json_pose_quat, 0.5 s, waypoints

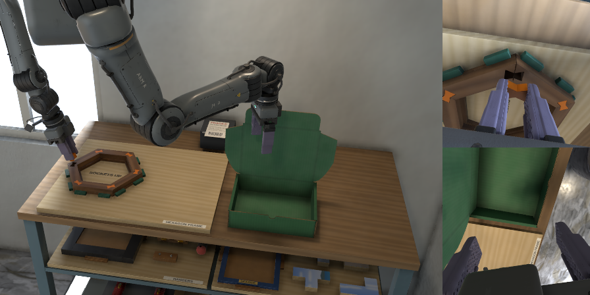R 462 13 271, 0 0 -100, 0 -100 0, 94. L -92 326 86, 27 -2 -96, 37 93 9, 23. Base. Camera 64 -1164 1007, 20 83 -53, 98 -21 3
{"right": {"position": [0.462, 0.013, 0.271], "rotation": [0.000, 1.000, 0.000, 0.000], "gripper": 0.094}, "left": {"position": [-0.092, 0.326, 0.086], "rotation": [0.137, 0.192, 0.972, 0.018], "gripper": 0.023}, "base": [0.000, 0.000, 0.000]}

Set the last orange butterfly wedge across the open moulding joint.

{"right": {"position": [0.463, 0.013, 0.271]}, "left": {"position": [-0.094, 0.325, 0.079], "rotation": [0.138, 0.180, 0.974, 0.019], "gripper": 0.000}}
